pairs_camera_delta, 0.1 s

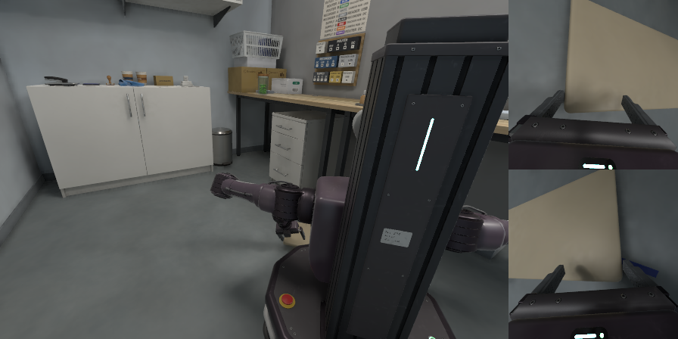R 656 428 1109, -20 63 75, 91 41 -10, 110. L 209 371 1226, 38 71 59, 91 -18 -38, 110. Base. Camera 868, 2 -93 -37

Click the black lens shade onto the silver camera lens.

R: position x=-3 y=-1 z=+0 rotation rx=+0.2 ry=-0.4 rz=+0.5 grip=-1 | L: position x=+3 y=-1 z=-1 rotation rx=-0.1 ry=+0.4 rz=-0.5 | base forward=-3 left=+6 turn_left=-0.6
